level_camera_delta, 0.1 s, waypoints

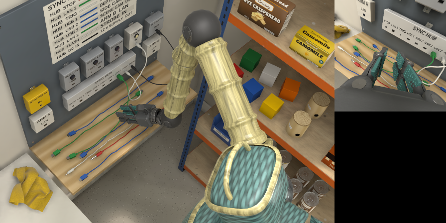R -20 1518 1013, -81 48 34, 39 0 92, 26. Base. Camera 1696, 9 82 56, 99 -11 0

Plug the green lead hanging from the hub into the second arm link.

R461522477499487499500 B500500501
